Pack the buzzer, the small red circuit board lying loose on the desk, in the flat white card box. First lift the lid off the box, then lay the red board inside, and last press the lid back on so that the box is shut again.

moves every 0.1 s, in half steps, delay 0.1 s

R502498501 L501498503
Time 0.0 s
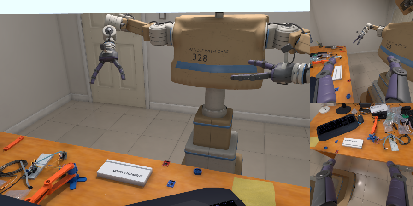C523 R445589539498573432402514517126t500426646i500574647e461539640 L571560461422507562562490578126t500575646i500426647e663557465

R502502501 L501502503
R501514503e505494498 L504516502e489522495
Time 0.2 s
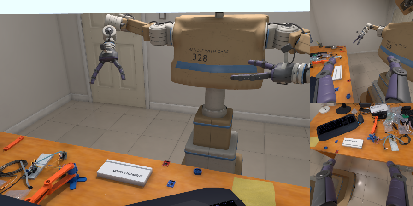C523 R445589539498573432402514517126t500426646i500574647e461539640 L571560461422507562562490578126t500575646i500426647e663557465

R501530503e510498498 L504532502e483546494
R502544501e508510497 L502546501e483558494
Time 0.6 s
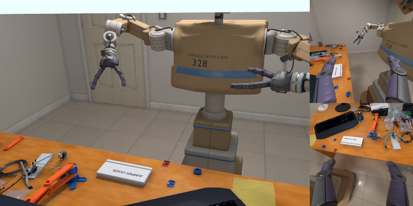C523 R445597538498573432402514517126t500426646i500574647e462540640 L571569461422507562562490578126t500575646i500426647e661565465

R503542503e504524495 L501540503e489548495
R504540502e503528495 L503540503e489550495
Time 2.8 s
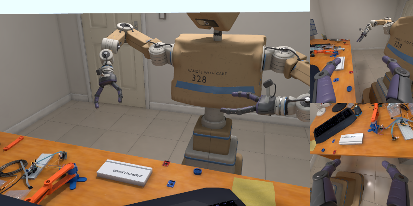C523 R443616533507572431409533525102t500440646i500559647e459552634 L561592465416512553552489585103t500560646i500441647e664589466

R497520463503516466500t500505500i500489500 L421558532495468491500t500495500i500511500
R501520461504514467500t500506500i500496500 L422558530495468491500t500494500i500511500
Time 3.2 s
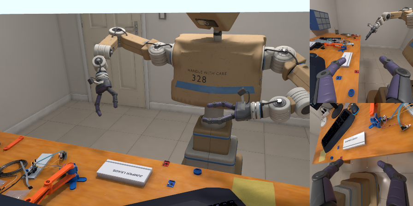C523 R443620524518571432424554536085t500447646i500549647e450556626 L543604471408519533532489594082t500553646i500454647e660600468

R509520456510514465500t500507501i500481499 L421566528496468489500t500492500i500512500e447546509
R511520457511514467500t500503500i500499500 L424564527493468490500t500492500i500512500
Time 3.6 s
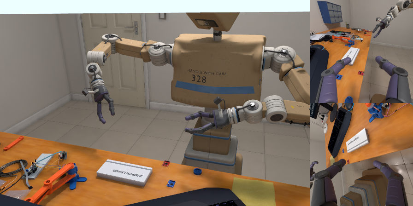C523 R444626515530570435444568547071t500452647i500540647e441563615 L526618476404527513510490599058t500543646i500468647e649610470

R520520452519512469500 L424570522496468489500t500489500i500506500
R524520452521512470500 L426570521496468489500t500488500i500504500
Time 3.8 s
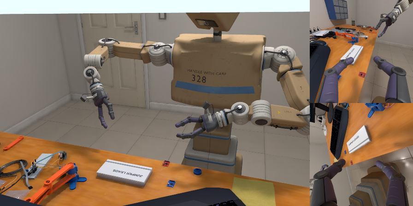C523 R446628510535570438455571554076t500452646i500545647e438567609 L518626478405530502499491600047t500538646i500474647e642616473

R526518453522512472500 L427572519494470489500t500488500e418548553
R530518450523512473500 L427574519494470489500t500494498i500511497e414540557
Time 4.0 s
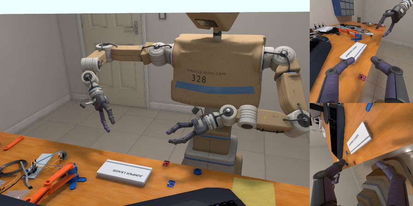C523 R449631505541570441466571562077t500452646i500546647e435572602 L510633479406533492488492599037t500530647i500476647e633622478

R530518450527512475500 L431572516494470489500t500496500i500501500e415532560
R533518452528514478500 L438568515496472489500t500498500e416522558
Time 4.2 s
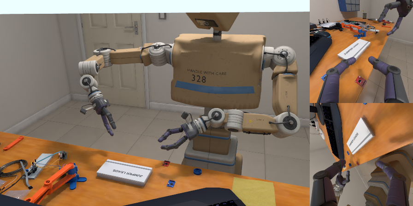C523 R452633499546571446476568569078t500452646i500547647e434576593 L502641481409537482478494597028t500525646i500481646e625626484

R536518451529514480500 L444564512495474491500e419510555
R536518451530514483500 L454554509494478493500e429502549
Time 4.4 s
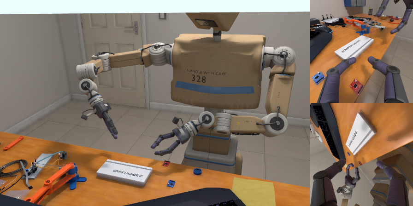C523 R455635494549572451486562577078t500452646i500547647e433580584 L495649482412540473469496595028t500524646i500479647e616628489

R538516451532514484500 L466540506496482494500
R540516452533516486500 L482522505i500499500
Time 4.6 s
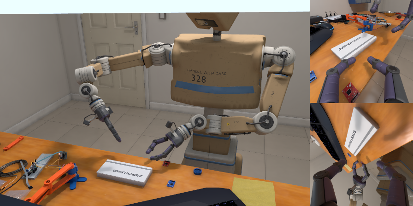C523 R458638489552574457493554584078t500452646i500547647e434583575 L490654482415541466462499593029t500524646i500478647e609629494

R541514450533516491500e522490404 L496508505499496497500
R541514450534518494500e526474406
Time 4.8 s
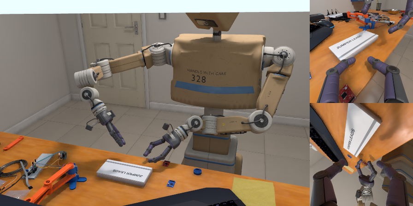C523 R463640484554576463501543590078t500452646i500547647e435584565 L489656482417542464459499591029t500523646i500478647e605628497

R539512450533518495500e536472409
R538512451533520500500e543472407 L502496501
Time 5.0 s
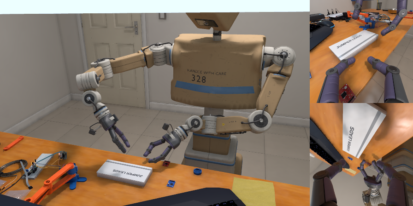C523 R466642478553579469508531595078t500452646i500547647e438581555 L489656482417542463459499591030t500523646i500477647e605628498

R538512451531522503500e549470413
R539510450530524507500e557468414
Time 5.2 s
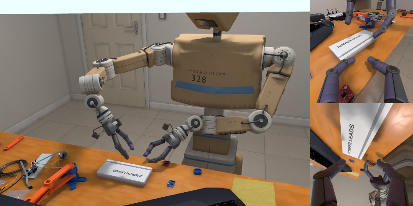C523 R470643473552582475515520597078t500452646i500547647e442579546 L489656482417542463459500591030t500523646i500477647e605629498

R538508451529526509500e566470414
R534506454524526511500e567476425
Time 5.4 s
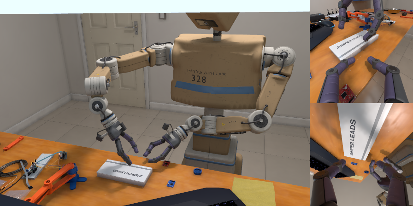C523 R474645468548586481523509597078t500452646i500547647e448575537 L489656482417542463459500591030t500523646i500477647e605628498

R530504459516522512500e565486435
R521502474509514509500e547496460 L501498503
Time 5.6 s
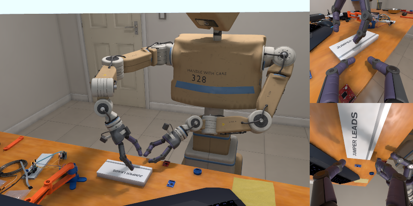C523 R477646463543589484532502595078t500452646i500547647e455572529 L489656482417542463459500591030t500523646i500477647e605628498

Re519500482
hold
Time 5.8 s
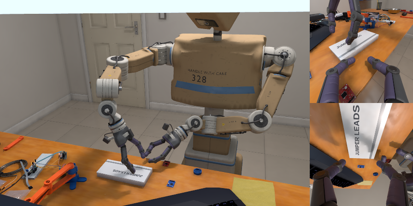C523 R478647460540590485536500593078t500452646i500547647e460572524 L489656482417542463459500591030t500523646i500477647e605628498

hold
R505498504
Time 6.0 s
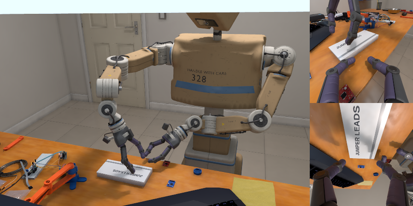C523 R478646461540590484536500593078t500452646i500547647e460571524 L489656482417542463459500591030t500523646i500477647e605628498

hold
L504494502
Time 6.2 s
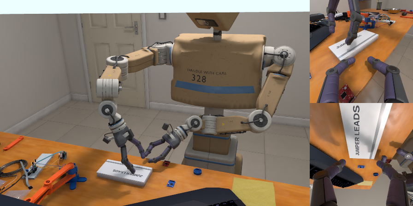C523 R478646461540590484536500593078t500452646i500547647e460572524 L489656482417542463459500591030t500523646i500477647e605628498

L505494503
hold
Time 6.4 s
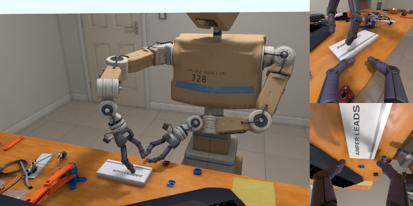C523 R478646461540590484536500593078t500452646i500547647e460572524 L489656482417542463459500591030t500523646i500477647e605628498

hold
hold
R504512506 L502496501
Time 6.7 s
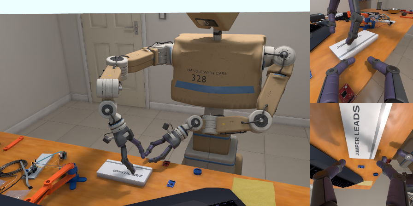C523 R478647461540590484536500593078t500452646i500547647e460572524 L489656482417542463459500591030t500523646i500477647e605628498

R504526506
R502534505502500501500
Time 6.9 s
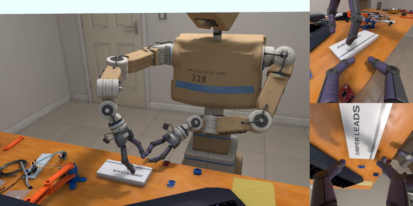C523 R478647461540590484536500593078t500452646i500547647e459572525 L489656482417542463459500591030t500523646i500477647e605628498

R502532505
R505526504
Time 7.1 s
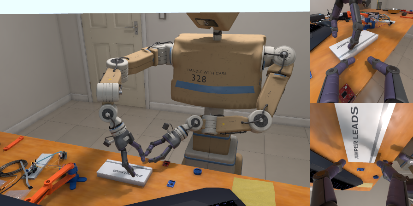C523 R478652461540590485536500593078t500452646i500547647e460574524 L489656482417542463459500591030t500523646i500477647e605628498

R502520505
R502510505
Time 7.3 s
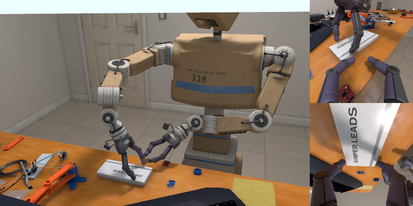C523 R478655461540590485535500593078t500452646i500547647e461576524 L489656482417542463459500591030t500523646i500477647e605628498

hold
R503500503
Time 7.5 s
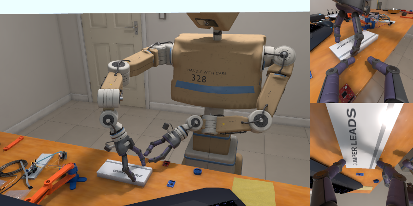C523 R478656461540590485535500593078t500452646i500547647e461577524 L489656482417542463459500591030t500523646i500477647e605628498

hold
Rt500506500i500495500
R503498503
R503496503
Rt500505500i500495500
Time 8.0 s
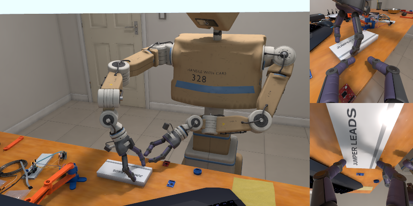C523 R478656461540590485536500593076t500453646i500547646e461577524 L489656482417542463459500591030t500523646i500477647e605628498

Rt500505500i500495500
Rt500505500i500495500
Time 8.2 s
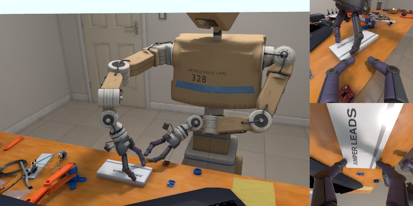C523 R478656461540590485536500593072t500456646i500545646e461577524 L489656482417542463459500591030t500523646i500477647e605628498

Rt500505500i500500501
Rt500501500i500499500
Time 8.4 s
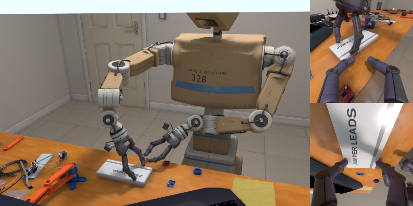C523 R478656461540590485536500593069t500459646i500544646e461577524 L489656482417542463459500591030t500523646i500477647e605628498

Rt500511499i500483499
Rt500522496i500467493
Rt500530493i500457488
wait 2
L499510493
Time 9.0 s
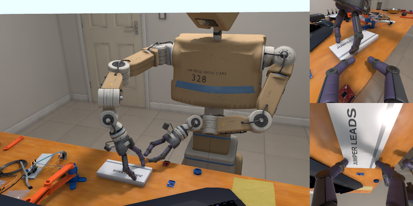C523 R478656461540590485536500593068t500459646i500543646e461577524 L489656482417542463459500591030t500523646i500477647e605628498

L497524483e492496494
L496524480e490490489
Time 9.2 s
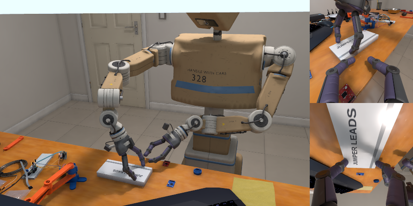C523 R478656461540590485536500593068t500459646i500543646e461577524 L489656482417542463459500591030t500523646i500477647e605628498

L498516481e490488489
L497506483e490490493
